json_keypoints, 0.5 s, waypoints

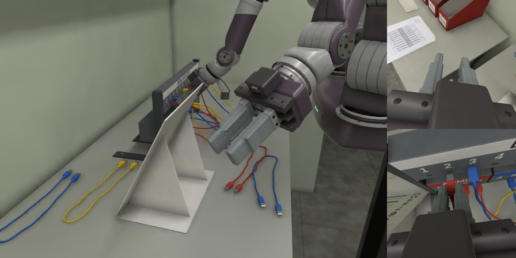R 572 -81 204, 70 1 -72, 1 -100 -1, 14. L 320 526 364, 55 64 -53, 76 -65 -1, 29. Base. Camera 265 902 563, 24 -88 -41, -97 -26 -1
{"right": {"points": [488.6, -82.4, 289.6, 572.3, -64.5, 203.8, 572.5, -98.2, 203.6]}, "left": {"points": [253.8, 449.0, 427.5, 338.3, 510.2, 363.5, 301.5, 542.1, 363.9]}, "base": [0.0, 0.0, 0.000]}

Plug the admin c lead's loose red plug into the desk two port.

{"right": {"points": [501.5, -82.6, 288.8, 585.4, -71.4, 203.1, 585.5, -91.8, 203.0]}, "left": {"points": [253.2, 449.0, 427.7, 337.7, 510.3, 363.6, 300.8, 542.2, 364.1]}}
